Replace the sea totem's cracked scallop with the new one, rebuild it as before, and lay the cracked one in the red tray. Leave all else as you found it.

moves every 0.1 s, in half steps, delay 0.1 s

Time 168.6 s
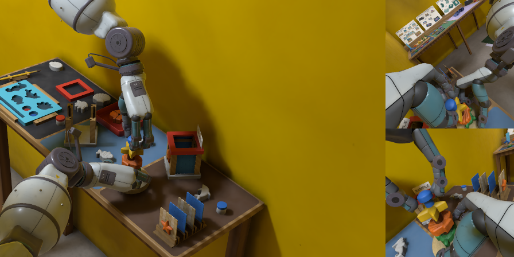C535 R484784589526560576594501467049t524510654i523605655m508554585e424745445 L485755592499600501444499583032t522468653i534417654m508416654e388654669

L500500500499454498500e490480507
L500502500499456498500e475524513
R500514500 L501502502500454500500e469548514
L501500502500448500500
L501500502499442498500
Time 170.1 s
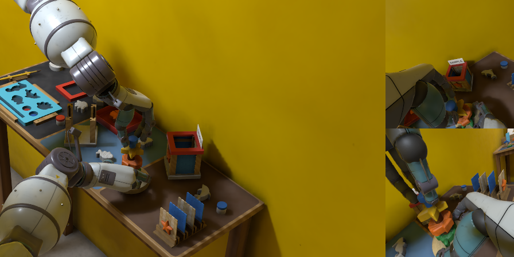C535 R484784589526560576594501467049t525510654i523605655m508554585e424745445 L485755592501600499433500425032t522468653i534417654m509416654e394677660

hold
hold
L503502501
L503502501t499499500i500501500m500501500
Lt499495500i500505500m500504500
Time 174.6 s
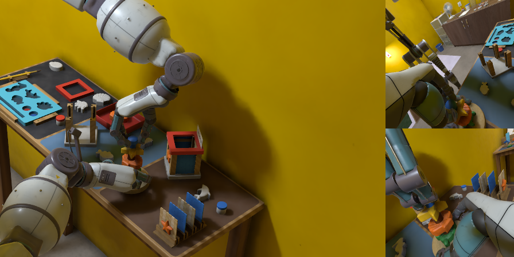C535 R484784589526559576594501467049t525510654i523605655m508554585e424746445 L484755591500600500598500519017t521464653i534425655m509427654e421662639

Lt500486496i499508497m500505498
L501504502500498500500t500494499i499503499m500502499
L501504502500494500500t501500500i500500501m499500500
L501504502500486500500t500501500i500499500
L501504502501476502500m500499500
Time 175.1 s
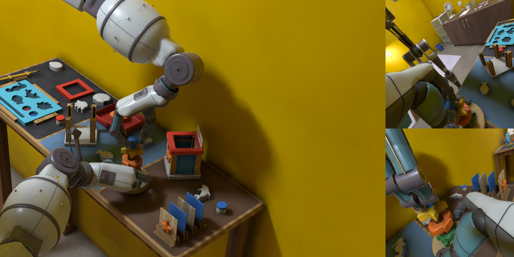C535 R484784589526559576594501467049t525510654i523605655m508554585e424746445 L484755591500600500598500521019t521465653i534425655m509426654e421663639

L501502502501458502500t500501500i500499500e482506518
L503502501500442500500t501502500i499497500m501497500
L504500503500426500500t501505500i499492500m500492500e458508546
L501504502500414500500i499492499m500492500
L502502504500406500500t500501500i500495500e435506565
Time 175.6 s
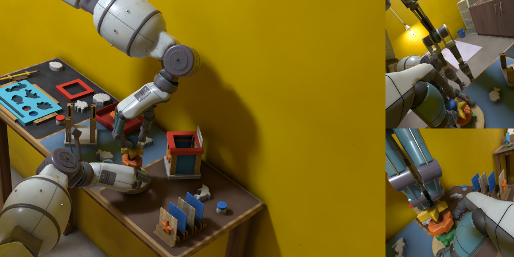C535 R484784589526559576594501467049t525510654i523605655m508554585e424745445 L485755591500600501581500558027t521468653i533420655m509422654e416664645

L502500504497404499500t500498500
L502498504497404499500t500497500i500501500e420496568
L501502502497404499500
L504500503499404498500e423480560
L501500502499406498500
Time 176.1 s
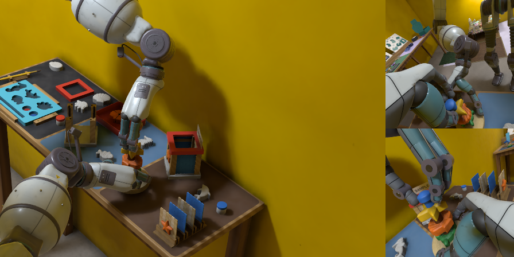C535 R484784589526560576594501467049t525510654i523605655m508554585e424746445 L485755591499600501511499599031t522468653i533416655m509417654e398664661

L501498502498416496500e443462543
L498502501496426497500
L501502502499434498500e483438515
L501502502499444498500e500426504
L502498499499452498500
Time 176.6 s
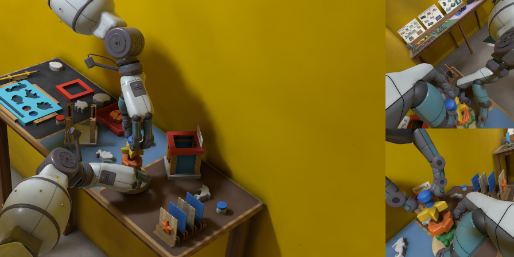C535 R484784589526560576594501467049t525510654i523605655m508554585e424746445 L485756592498600501442498582031t522468653i533416655m509416654e387654670

L497504499498456501500e496476505
L500502500500458500500e480520513
L501502502499454498500e462562517
L501500502501444497500e456586516
L502500504502434499500
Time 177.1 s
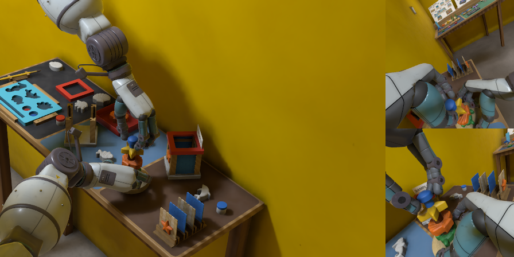C535 R484784589526559576594501467049t525510654i523605655m508554585e424745445 L485755591499600500415499552031t522468653i533416655m509416654e385651671

L501502502502426499500
L504498503501418497500
L501500502502410499500e521556476
L501502502502406499500
L502502499502406499500e558544455
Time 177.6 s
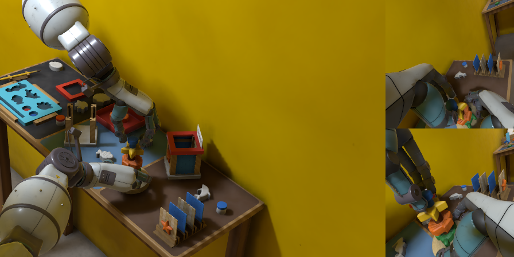C535 R484784589526560576594501467049t525510654i523605655m508554585e424745445 L485755592499600499401499487031t522468653i533416655m509416654e382669670

L500506500503408501500
R501516497 L500502500504416503500e565536446
L499504498504430503500e559518454
R500514500 L500502500504454503500
L500502500502478504500
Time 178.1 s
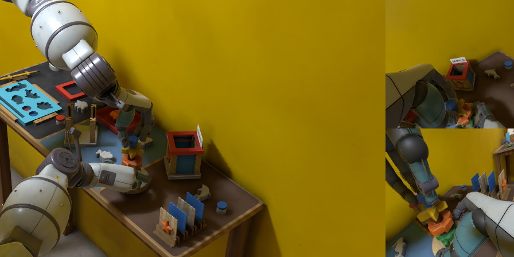C535 R484784589526559576594501467049t525510654i523605655m508554585e424745445 L484755592501600499437500422031t522468653i533416655m509416654e395679659

hold
hold
hold
L503502501t500496500i500504500m500503500
L503502501502500499500t500495500i500505500m500504500
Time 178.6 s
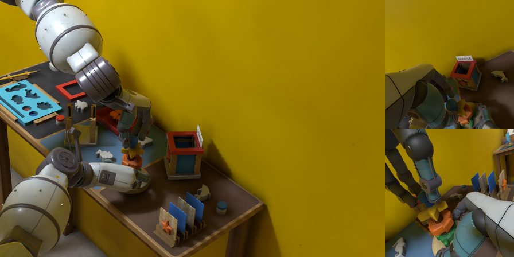C535 R484784589526560576594501467049t525510654i523605655m508554585e424745445 L484755592499600500445500416031t522468653i533416655m509416654e398679657

Lt500495500i500505500m500504500
Lt500501500i500505500m500504501
Lt500501500i500505500m500504501
L504502503500502500500i500503500m500505500
L503502501500516500500i500500499m500506500
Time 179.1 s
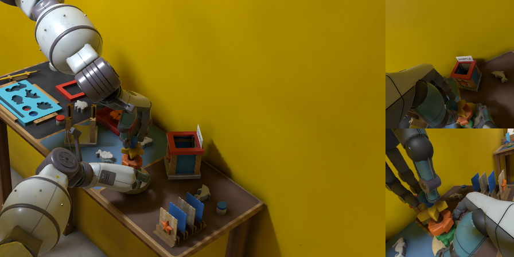C535 R484784589526559576594501467049t525510654i523605655m508554585e424745445 L484755592500600501445501416023t521466654i533423655m509423655e398679656

L500502500500532500500m500506500e482478523
L501502502498552501500t500496499i500502499m500501499
L501502502498568501500t500490498i500505500m500502498
L503502501498582501500t501485496i499508498m499504497e443462547
L502502499498590501500t501482495i499509497m499507497
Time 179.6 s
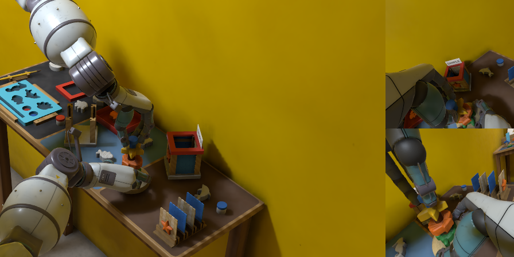C535 R484784589526559576594501467049t525510654i523605655m508554585e424746445 L485755592499600501420500440019t522465653i534424655m509427654e392674663

L502502499498594501500e447452541
L502502499497592499500i498510497
L502502499496584500500e476446524
L500502500496576502500
L502502499496568502500
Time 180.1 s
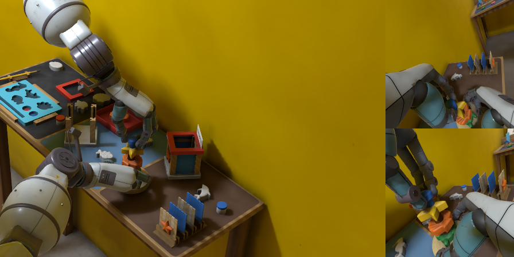C535 R484784589526560576594501467049t525510654i523605655m508554585e424745445 L485755592500600502401499515017t521463653i534424655m508428654e382662671

L502502499496556502500
L500502500498546501500e529438490
L500502500498542501500
L502502499499542503500
L502502499499542503500e509514495
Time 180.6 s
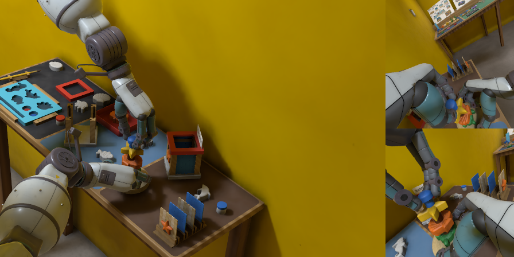C535 R484784589526560576594501467049t525510654i523605655m508554585e424745445 L485755592500600501420500560017t521463653i534424655m508428654e386648671

L500502500501544502500
L501502502500546500500
L501502502500548500500
L500502500499558503500
R502512499 L500502500501572502500
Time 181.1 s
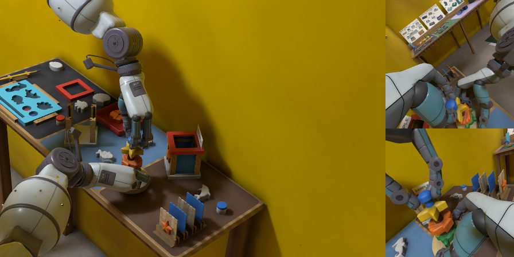C535 R484784589526560576594501467049t525510654i523605655m508554585e424746445 L485755591500600501449500586017t521463653i534425655m508428654e387655669

L500502500501582502500e548540462
L500502500501590502500
R501514497 L500504500501592502500e574516444
L500504500501592502500
L500504500503594501500e577498436
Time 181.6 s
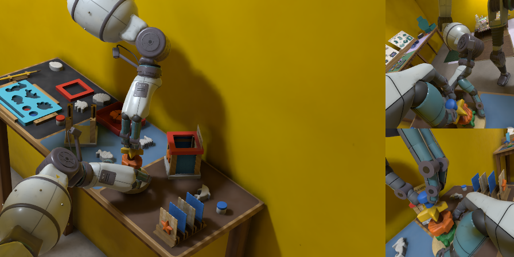C535 R484784589526560576594501467049t525510654i523605655m508554585e424745445 L485755591500600500520500598017t521464653i534425655m508428654e399665660

L500504500503594501500
L501504502504594503500e569490433
L499504503504592503500
L501504502504584500500e551482447
L501504502504570500500
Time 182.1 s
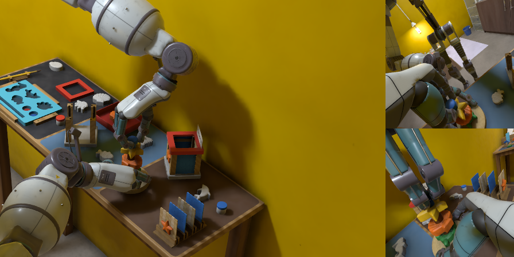C535 R484784589526559576594501467049t525510654i523605655m508554585e424746445 L484755591500600499586501551017t521464653i534425655m508428654e416665644

L499502503504546500500t503484496i498511496m500505498
Rt494507499 L502504504503520501500
L502504504
hold
L502502504502500499500t502484496i498510497
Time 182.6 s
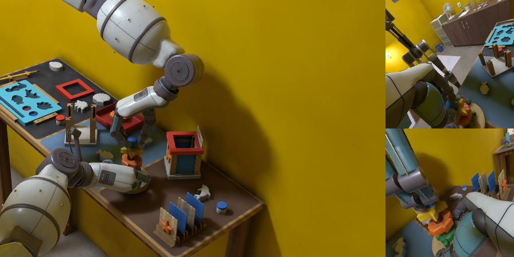C535 R484784589526559576594501467049t525510653i523605655m508554585e424746445 L484755591499600499598501519017t521464653i534425654m508428654e422663638

L502502504502498499500t501492498i499505498m500502499
Rm500500499 L502502504502496499500t500501500i501500500m500501500
L502502504500488500500i500499500m500499500
Rm500501498 L502502504500476500500
L502502504500460500500t501500500i499499500m500499500e483504520
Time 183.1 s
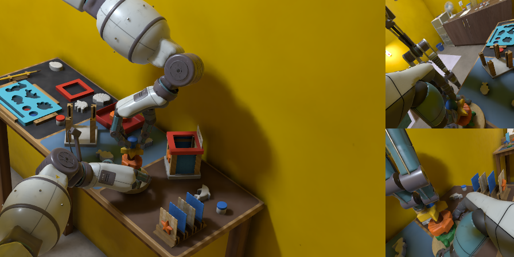C535 R484784589526559576594501467049t525510653i523605655m508554584e424746445 L484755591500600500598500522020t521466653i534424655m508427654e421663639

Rm500500498 L504502503500444500500t500501500i500498500m500498500
L504502503500428500500t501505500i500494500m500494500e461508542
L502502504500414500500i500494500m500489500
L502502504499406498500t500502500e433506566
L504502503499402498500t500499500m500496500
